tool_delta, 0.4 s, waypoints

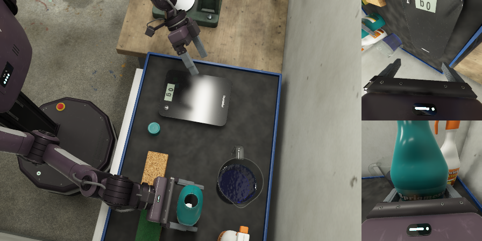R 43 911 77, 95 27 -17, -18 0 -98, 96. L 57 888 497, 48 64 -60, 27 54 80, 110. Camera 1016, 0 94 33, 100 0 0

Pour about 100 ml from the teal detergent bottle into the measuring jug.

R500500499500500500490 L500500500
